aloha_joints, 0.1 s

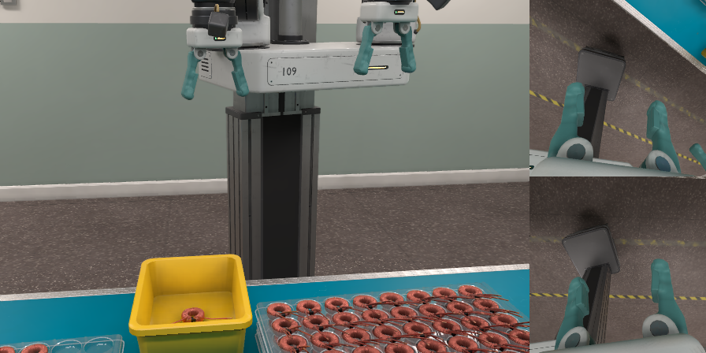R joints 26 3 -3 140 0 37 -29, 295 -308 256, 0 0 -100, 0 -100 0, 72. L joints -36 25 1 101 0 54 37, 397 -71 293, 0 0 -100, 0 -100 0, 72. Torso joints 722. Camera 1057 -572 358, -87 40 -29, 41 91 0
[-0.628, 0.429, 0.013, 1.769, -0.006, 0.943, 0.644, 1.00, 0.455, 0.058, -0.048, 2.435, 0.005, 0.648, -0.507, 1.00, 0.722]

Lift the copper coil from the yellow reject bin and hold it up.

[-0.629, 0.428, 0.013, 1.770, -0.007, 0.944, 0.645, 1.00, 0.456, 0.060, -0.049, 2.433, 0.005, 0.650, -0.510, 1.00, 0.722]
